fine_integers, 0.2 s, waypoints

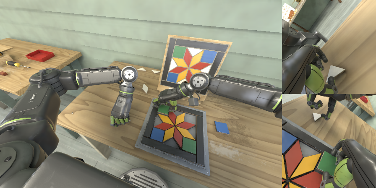R 430 21 22, -12 0 -99, 1 100 0, 29, tips 16 17 108, 16 77 108, 7 45 63, -10 43 56, -22 42 51. L 312 194 18, -2 -13 -99, 99 -15 0, 25, tips 16 -19 107, 17 -74 108, 7 -44 74, -10 -40 66, -21 -39 60. Base. Camera 98 27 476, 64 23 -73, 33 -94 0
42958,2105,2235,-102,-30245,-62,2924,1601,1671,10817,1593,7716,10785,673,4476,6259,-1002,4286,5586,-2192,4166,5081,31156,19385,1795,23169,19834,-1619,2493,1620,-1916,10661,1669,-7447,10762,652,-4372,7435,-1004,-4049,6572,-2116,-3876,6000,0,0,0

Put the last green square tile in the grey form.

42930,2126,2245,-141,-30248,-68,1416,1652,3204,10398,1792,6274,10238,672,4426,6323,-1014,4311,5575,-2137,4127,5110,31177,19393,1782,23164,19847,-1623,2528,1615,-1911,10664,1673,-7489,10757,654,-4379,7357,-1009,-4056,6526,-2091,-3918,5957,2,7,5
